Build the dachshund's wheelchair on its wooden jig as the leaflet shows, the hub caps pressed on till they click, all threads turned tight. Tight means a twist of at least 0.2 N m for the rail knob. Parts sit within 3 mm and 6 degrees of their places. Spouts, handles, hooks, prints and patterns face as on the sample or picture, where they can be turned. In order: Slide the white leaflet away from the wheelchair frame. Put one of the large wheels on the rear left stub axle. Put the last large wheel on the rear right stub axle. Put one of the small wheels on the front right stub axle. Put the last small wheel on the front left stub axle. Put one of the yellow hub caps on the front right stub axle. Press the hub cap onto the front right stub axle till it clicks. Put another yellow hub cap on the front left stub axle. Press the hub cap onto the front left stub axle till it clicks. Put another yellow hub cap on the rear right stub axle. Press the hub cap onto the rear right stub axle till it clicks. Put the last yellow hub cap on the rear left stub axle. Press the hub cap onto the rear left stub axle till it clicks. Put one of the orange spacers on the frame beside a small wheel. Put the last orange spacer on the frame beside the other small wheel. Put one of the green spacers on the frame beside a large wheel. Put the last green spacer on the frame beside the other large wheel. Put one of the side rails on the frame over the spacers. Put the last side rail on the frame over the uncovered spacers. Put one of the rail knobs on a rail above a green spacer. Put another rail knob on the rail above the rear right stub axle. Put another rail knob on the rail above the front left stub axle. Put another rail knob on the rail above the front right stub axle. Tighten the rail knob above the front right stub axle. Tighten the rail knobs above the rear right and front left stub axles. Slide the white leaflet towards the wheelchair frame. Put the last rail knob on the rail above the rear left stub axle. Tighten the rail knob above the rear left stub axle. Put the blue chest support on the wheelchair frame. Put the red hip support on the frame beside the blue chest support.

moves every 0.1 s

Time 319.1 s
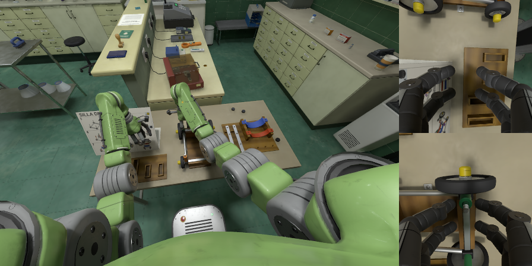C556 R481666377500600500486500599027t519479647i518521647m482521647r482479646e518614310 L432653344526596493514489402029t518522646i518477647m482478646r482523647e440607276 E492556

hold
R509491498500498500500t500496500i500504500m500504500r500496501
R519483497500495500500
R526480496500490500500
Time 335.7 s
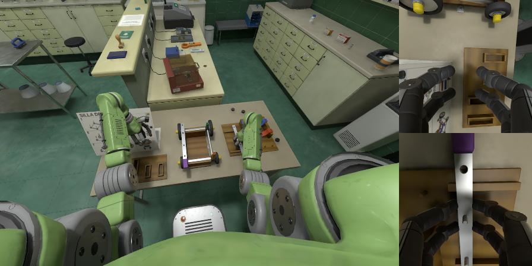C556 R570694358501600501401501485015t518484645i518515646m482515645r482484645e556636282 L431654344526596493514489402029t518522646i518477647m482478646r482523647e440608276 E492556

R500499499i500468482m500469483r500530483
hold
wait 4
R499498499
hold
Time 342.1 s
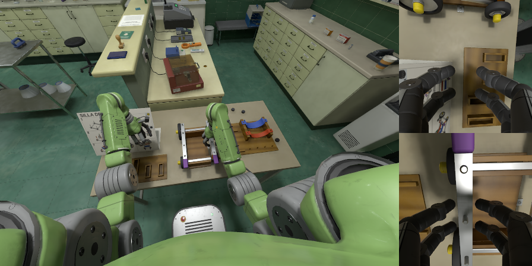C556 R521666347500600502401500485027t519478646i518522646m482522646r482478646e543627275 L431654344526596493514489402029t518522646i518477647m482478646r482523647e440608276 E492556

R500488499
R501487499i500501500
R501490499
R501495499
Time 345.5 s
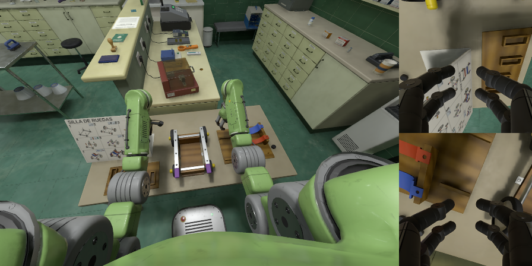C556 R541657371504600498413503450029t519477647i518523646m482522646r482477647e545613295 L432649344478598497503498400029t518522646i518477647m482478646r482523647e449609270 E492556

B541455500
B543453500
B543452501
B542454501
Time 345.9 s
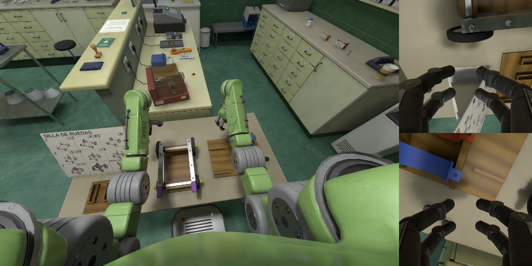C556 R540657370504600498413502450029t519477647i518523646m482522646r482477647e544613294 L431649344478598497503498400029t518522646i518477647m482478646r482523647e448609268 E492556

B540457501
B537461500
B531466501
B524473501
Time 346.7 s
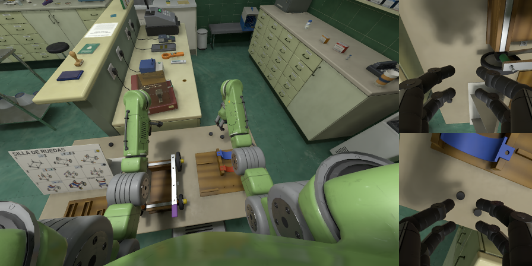C556 R540657369504600498413502450029t519477647i518523646m482522646r482477647e545613295 L431649343478597497503498400029t518522646i518477647m482478646r482523647e450609270 E492556

hold
hold
hold
hold
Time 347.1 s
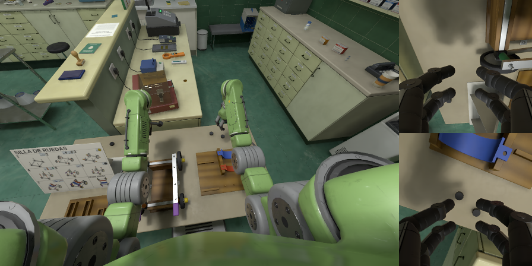C556 R541657370504600498413503450029t519477647i518523646m482522646r482477647e546613297 L432649344478598497503498400029t518522646i518477647m482478646r482523647e451609271 E492556

hold
hold
hold
hold
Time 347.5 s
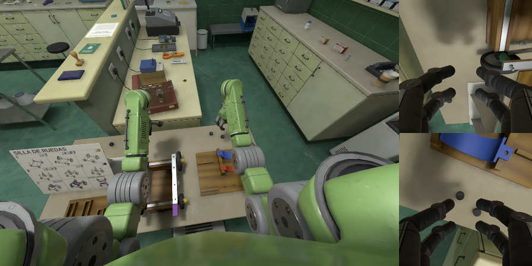C556 R540657370504600498413502450029t519477647i518523646m482522646r482477647e546613296 L431649344478598497503498400029t518522646i518477647m482478646r482523647e451609271 E492556

L490505501501502503500t500505500i500495500m500495500r500505500
L479512504501504506500
L469517506502505508500
L461521506503506510500
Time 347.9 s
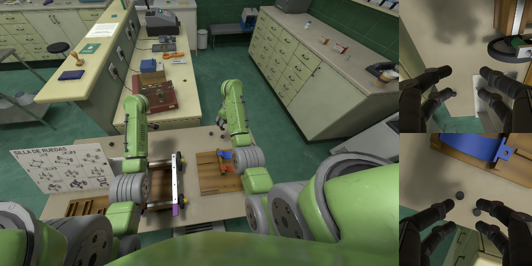C556 R540657370504600498413502450029t519477647i518523646m482522646r482477647e546613296 L421655346469595500497499400039t518527646i518473647m482473646r482527647e449613271 E492556

L457523506503507512500
L457523506503508512500
L457523506503508512500
L456524506504508512500
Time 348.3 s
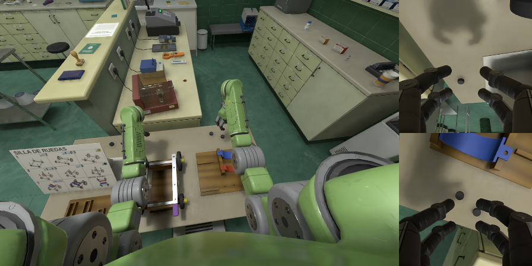C556 R541657370504600498413502450029t519477647i518523646m482522646r482477647e546613297 L401665349454588508485501401039t518527646i518472647m482473646r482528647e447621270 E492556

L457523507504508512500
L457523507504507512500
L457523506503507513500
L456523506503508513500
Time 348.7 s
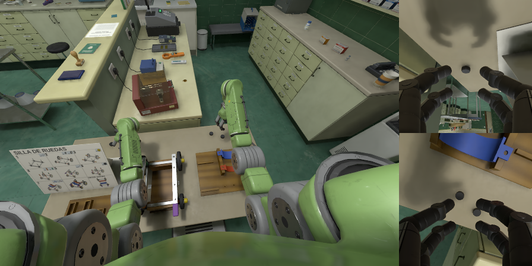C556 R541657370504600498413502450029t519477647i518523646m482522646r482477647e546613296 L381676353440578517475501403039t518527646i518472647m482473646r482528647e443627269 E492556

L456524506504508512500
L457524506504508512500
L460522506503507511500
L465520506502506508500
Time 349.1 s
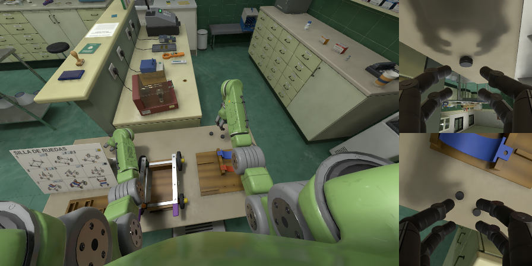C556 R541657370504600498413503450029t519477647i518523646m482522646r482477647e546613296 L363686356431567526464500407039t518527646i518472647m482473646r482528647e439631270 E492556

L475515505502504505500
L485510503
L494505501
L499501500
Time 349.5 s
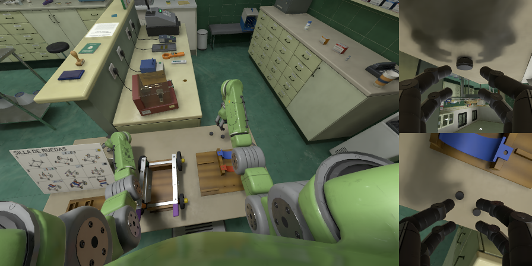C556 R541657370504600498413503450029t519477647i518523646m482522646r482477647e546613296 L357690358430565529462500407039t518527646i518472647m482473646r482528647e435631272 E492556

hold
hold
L494506502500500501500e495503507
L487512506e490500514
L487511506e489496515
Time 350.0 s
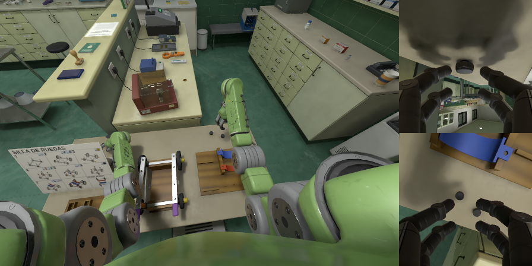C556 R540655370504600498413502450029t519477647i518523646m482522646r482477647e546612297 L354691359429564529462500407039t518527646i518472647m482473646r482528647e433630276 E492556

L490506504e492494511
L496504500e495497506
Le498498503
hold
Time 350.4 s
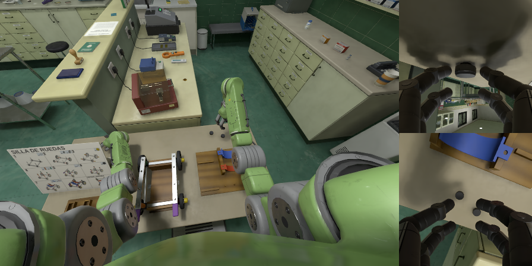C556 R541655370504600498413503450029t519477647i518523646m482522646r482477647e546611296 L351693360429564529462500407039t518527646i518472647m482473646r482528647e431628278 E492556

L501499499t500497500i500504500m500502500r500497500
Lt500492500i500509500m500508500r500491500
L500499500t500499500i500503499m500502500r500497499
Lt500494498i500511497m500510497r500490497
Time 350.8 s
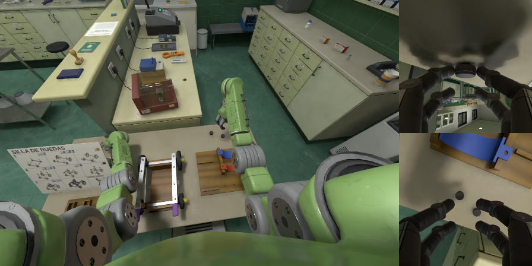C556 R541655370504600498413502450029t519477647i518523646m482522646r482477647e546611297 L351693361429564529462500407028t518522646i518478647m482477646r482522647e431628278 E492556

Lt500488496i500519494m500518494r500482494
Lt500483494i500523491m500523491r500477491
Lt500487496i500517494m500514495r500486495
Lt500486496i500518493m500507498r500493498
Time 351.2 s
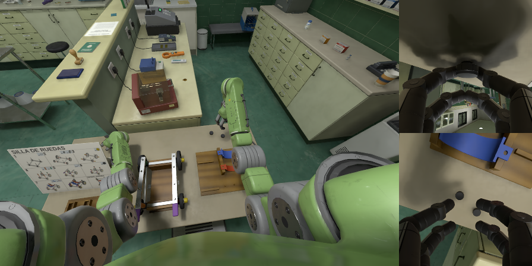C556 R541655370504600498413503450029t519477647i518523646m482522646r482477647e546611297 L351693361429564529462500407006t518513643i518491642m482494641r482506641e431628278 E492556

Lt500492498i500511496m500507498r500493498
Lt500493498i500509497m500510497r500490497
Lt500508504i500487506m500490505r500511505
Lr500511505
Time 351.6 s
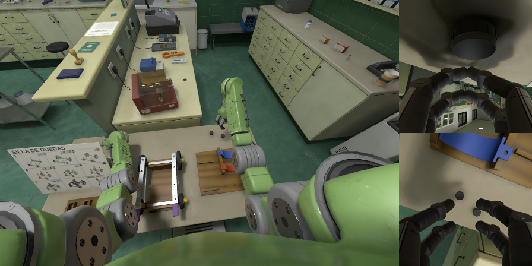C556 R541655370504600498413503450029t519477647i518523646m482522646r482477647e546611297 L351693361429564529462500407000t518509643i518495642m482493643r482507643e431628278 E492556

L500499499
hold
Lt500502500m500497500r500502500
L502494499t500507500i500493500m500493500r500507500
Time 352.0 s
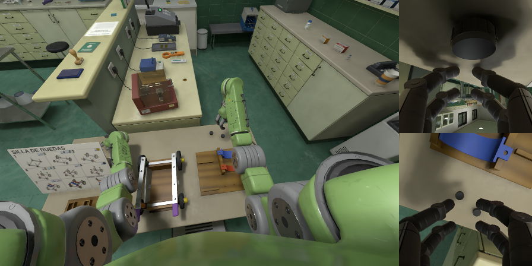C556 R541655370504600498413503450029t519477647i518523646m482522646r482477647e546611297 L351693361429564529462500407017t518517646i518484646m482484646r482516647e431628278 E492556

L504488500t500511500i500489500m500489500r500511500
L509486501499497498500
L515488502497494495500
L519488501496491491500
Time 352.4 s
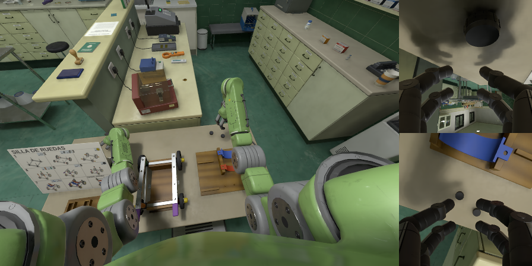C556 R541655370504600498413503450029t519477647i518523646m482522646r482477647e546611297 L355688361430567525466500406038t518527646i518474646m482474646r482526647e432626279 E492556

L522487498495489489500
L521489491495490487500
L519493485497491486500
L515499483498492486500
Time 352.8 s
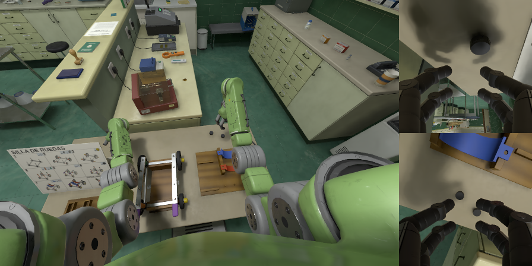C556 R541655370504600498413502450029t519477647i518523646m482522646r482477647e546611296 L364685358441580511480499402039t518528646i518473646m482473646r482527647e433622281 E492556

L512505484498493487500
L508508487499495490500
L504509492500497494500
L502506496
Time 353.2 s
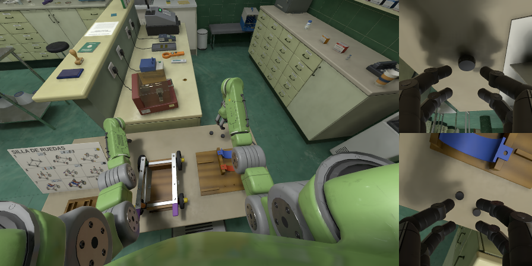C556 R541655370504600498413503450029t519477647i518523646m482522646r482477647e546611297 L368688353453588506488500401039t518528646i518473646m482473646r482527647e432622280 E492556

L501502498
hold
hold
hold
L498505499
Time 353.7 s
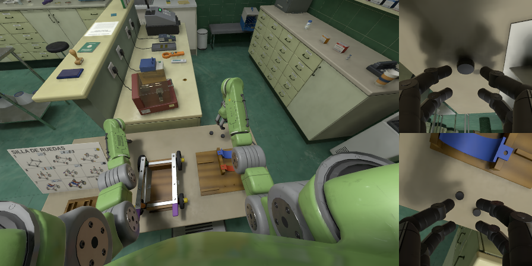C556 R541655370504600498413503450029t519477647i518523646m482522646r482477647e546611297 L368689352453588506488500401039t518528646i518473646m482473646r482527647e432622280 E492556

L495511500
L495511500
L496508500
L498503499500500500500
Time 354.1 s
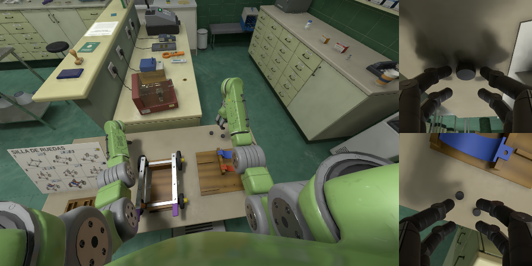C556 R541655370504600498413503450029t519477647i518523646m482522646r482477647e546611296 L366694353453588506488500401039t518528646i518473646m482473646r482527647e430622282 E492556

hold
hold
Lt500498500i500502500m500502500r500497500
Lt500492500i500508500m500508500r500491500
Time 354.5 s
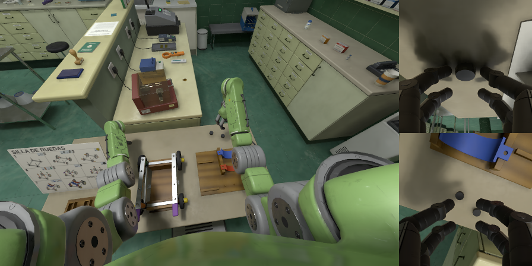C556 R541655370504600498413503450029t519477647i518523646m482522646r482477647e546611297 L366694353453588506488500401038t518527646i518473646m482473646r482527647e430622282 E492556

Lt500488500i500511500m500511500r500489500
Lt500497499i500505499m500504499r500495499
Lt500495498i500510497m500509497r500491497
L500500499i500509497m500506498r500494497
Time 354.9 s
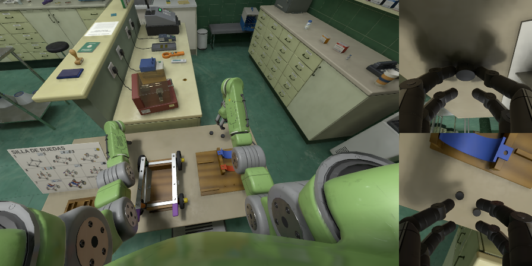C556 R541655370504600498413502450029t519477647i518523646m482522646r482477647e546611297 L366694353453588506488500401025t518521646i518480646m482482645r482517646e430622282 E492556

Lt500496499i500504499m500502500r500498499
hold
hold
hold
L502493498
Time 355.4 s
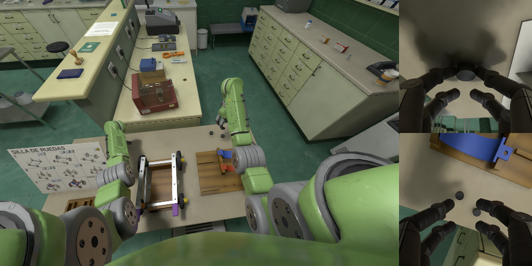C556 R541655370504600498413502450029t519477647i518523646m482522646r482477647e546611297 L366694353453588506488500401025t518521646i518480646m482484645r482515645e430622282 E492556

L506486497
L518480493499503502500
L529476489497506504500
L537473485496508506500i500506498m500501499r500499500
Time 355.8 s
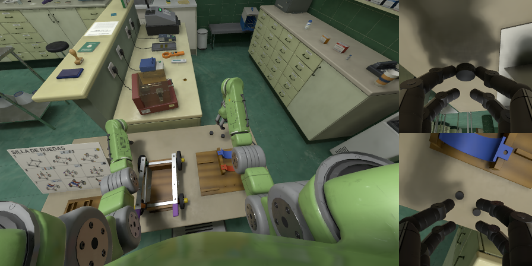C556 R541655370504600498413503450029t519477647i518523646m482522646r482477647e547611296 L373686350451587506483498401025t518520646i518480646m482484645r482515645e436624276 E492556

L541470484496510506500t500495499i500507498m500502499r500498500
L542470483496511505500i500508498m500503499r500496500
L540470483497510503500t500494498i500509498m500504499r500496499
L539471482497510501500t500493498i500510497m500504499r500496498
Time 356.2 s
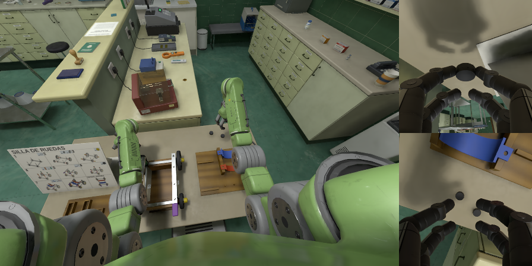C556 R540655370504600498413502450029t519477647i518523646m482522646r482477647e546611297 L390673344446584510469492405024t518520646i518480646m482487644r482512644e445626263 E492556

L539471480498511500500i500511497m500504499
L539472478499511498500t500491497i500512496m500504499r500496499
L539473476500511497500
L538475473501511496500
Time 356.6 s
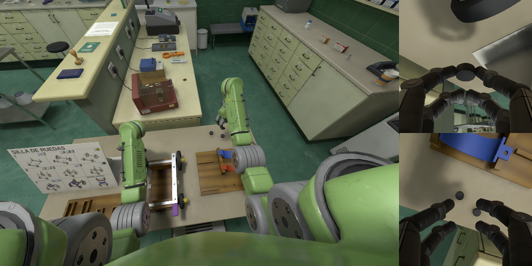C556 R541655370504600498413502450029t519477647i518523646m482522646r482477647e546611297 L407661335450585519453492412023t518519646i518480646m482491643r482508643e451624249 E492556

L537479470501510494500
L535483470501509493500
L531488473502507494500e503491466
L521496480501504497500e501496476
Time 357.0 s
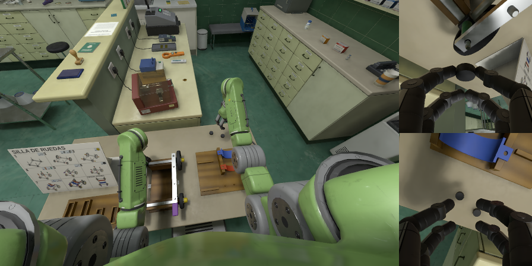C556 R540656371504600498413502450029t519477647i518523646m482522646r482477647e546612297 L422654323461588527441499419023t518519646i518480646m482492643r482507643e453622233 E492556

L512502488500502498500e500502488
L505503494t500493498i500510497m500499501r500502501
Lt500495499i500507499m500495502r500505502
Lt500496499i500505499m500494502r500506502
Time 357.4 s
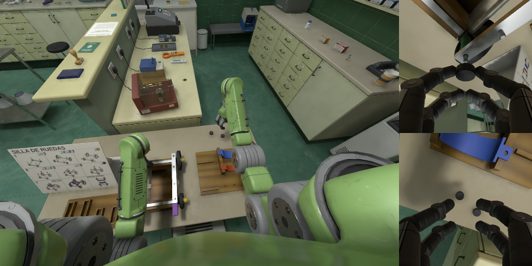C556 R540655371504600498413502450029t519477647i518523646m482522646r482477647e546611297 L426654320463588528440500420024t518520646i518480646m482490644r482509644e454622229 E492556

hold
Li500506498
L501500498502500502500
L501501499503500503500
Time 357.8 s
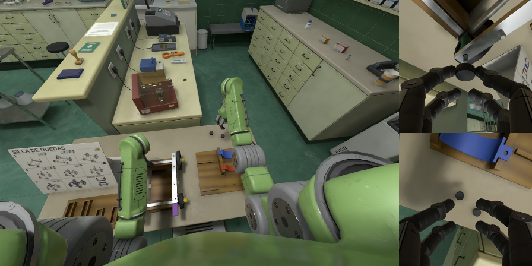C556 R540655371504600498413502450029t519477647i518523646m482522646r482477647e546611297 L426654320462588529440500420024t518520646i518480647m482486645r482513645e454622228 E492556

Re500499501 L501503499502500502500e499509497
L500505499501500501500
L500505499
L500505499
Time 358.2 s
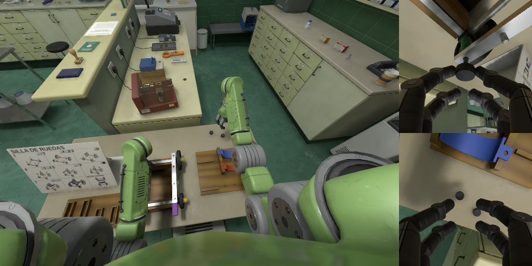C556 R540654371504600498413502450029t519477647i518523646m482522646r482477647e546610297 L426655320460586531440500420024t518520646i518480647m482486645r482513645e453624227 E492556

L501505499
L500505499
hold
hold
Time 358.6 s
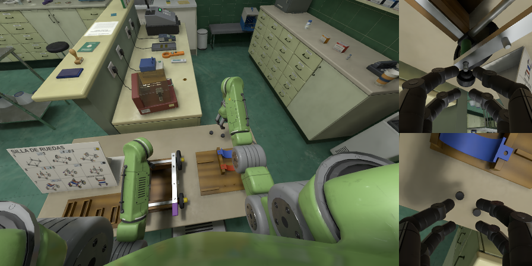C556 R540654371504600498413502450029t519477647i518523646m482522646r482477647e546610297 L426657320460586531440500420016t518516645i518484645m482486645r482513645e453625227 E492556

L500500499t500498500i500504500m500502500r500498500
Lt500501502i500499502m500499502r500503502
Lt500501501i500500501m500500501r500500501
Li500498501m500498501r500503501
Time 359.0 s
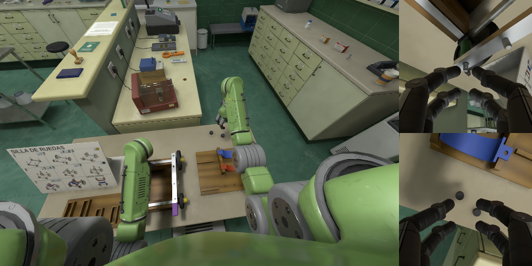C556 R540654371504600498413502450029t519477647i518523646m482522646r482477647e546610297 L426657320460586531440500420015t518516647i518485646m482485646r482514646e453625227 E492556

Lt500499500
hold
hold
hold
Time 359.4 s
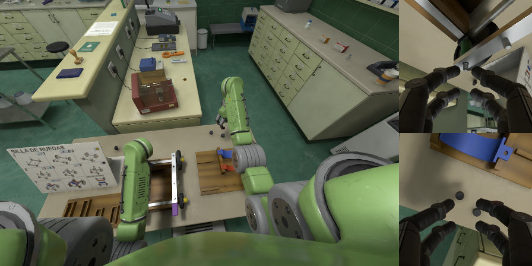C556 R540654371504600498413502450029t519477647i518523646m482522646r482477647e546610297 L426657320460586531440500420015t518515647i518484647m482485646r482516646e453625227 E492556

hold
hold
hold
hold
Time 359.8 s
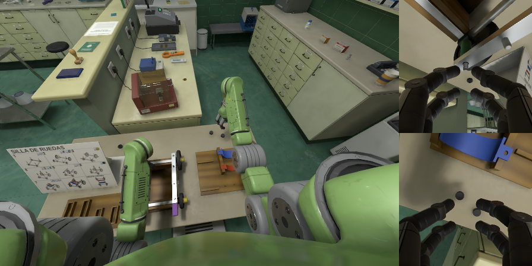C556 R540654371504600498413502450029t519477647i518523646m482522646r482477647e546610297 L426657320460586531440500420015t518515647i518484647m482485646r482516646e453625227 E492556

R502499499 L500498499t500501500m500499500
R509497499500501500500 L500487499499501500500t500506500i500494500m500494500r500506500
R517495499500503500500 L500477500498502501500t500512500i500489500m500489500r500511500
R525493499500505500500 L497476504494506502500t500510500m500490500
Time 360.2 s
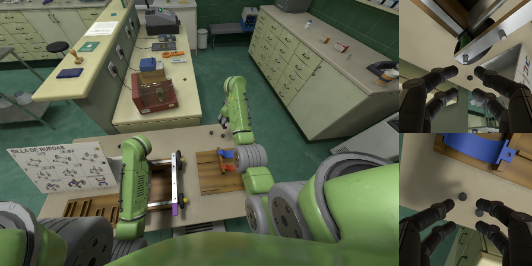C556 R544653371504600498412502452029t519477647i518523646m482522646r482477647e548610297 L426652320460586530438499421025t518521647i518480647m482480647r482520646e454623228 E492556

R529492499500505500500 L494480508489510503500i500493500
R524493500500504500500 L490489511487512503500r500503500
R516496500 L487499511487513503500e498494527
R507498500500501500500 L486504510487513504500e498498525
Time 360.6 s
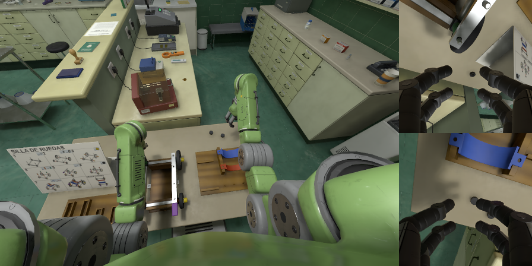C556 R554651371503600498410502457029t519477647i518523646m482522646r482477647e551608298 L422647325461590521426483435038t518527647i518473647m482473647r482527646e453619240 E492556

R501498499 L486506509487513504500e497499524
L487507509487513503500e497499523
L487508508487513503500
L488508508488513504500
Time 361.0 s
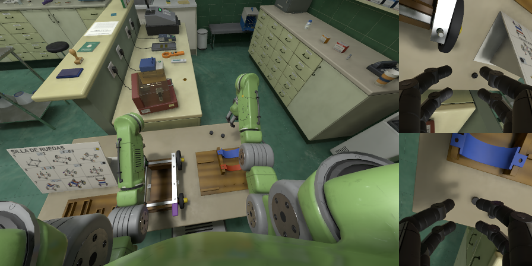C556 R555650371503600498410502457029t519477647i518523646m482522646r482477647e552608297 L416651329459591510416467456038t518527647i518473647m482473647r482527646e452618249 E492556

L487508508488513504500
L487508509487513504500
L488508509487513503500
L488508508488513503500
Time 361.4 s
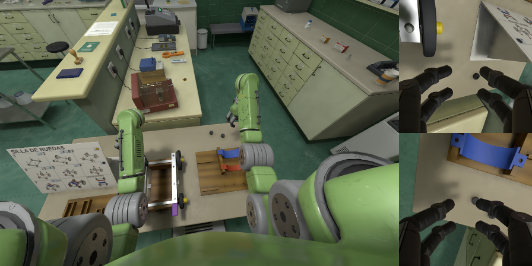C556 R555650371503600498410502457029t519477647i518523646m482522646r482477647e551608297 L410655332456590500412457481038t518527647i518473647m482473647r482527646e450615258 E492556

L487508508488513503500
L487509508488513504500
L488509507488513504500
L488508508488513503500
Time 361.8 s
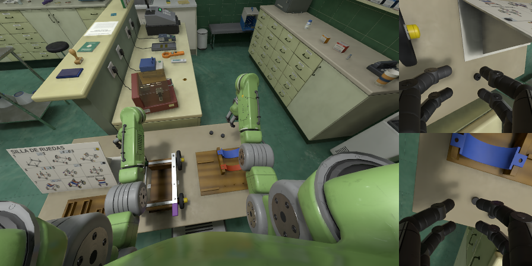C556 R555650371503600498410502457029t519477647i518523646m482522646r482477647e552608297 L404659336451587493413451507038t518527647i518473647m482473647r482527646e448614265 E492556

L488508508488513503500
L487509508488513504500
L487509508487513504500
L488508508488513503500
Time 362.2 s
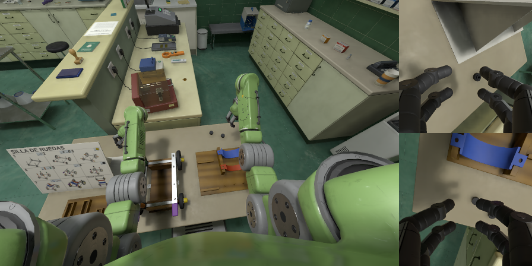C556 R555650371503600498410502457029t519477647i518523646m482522646r482477647e552608297 L398663340444582486420451534038t518527647i518473647m482473647r482527646e447613272 E492556

L488509508488513503500
L488509507488513504500
L488509508488513504500
L488509508488514503500
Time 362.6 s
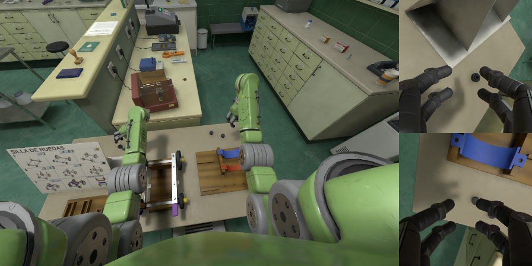C556 R555650371503600498410502457029t519477647i518523646m482522646r482477647e552608297 L393667344437576482431456558038t518527647i518473647m482473647r482527646e446612279 E492556

L488509508488514503500
L488509507488513504500
L488509507488513504500
L488510507488514503500
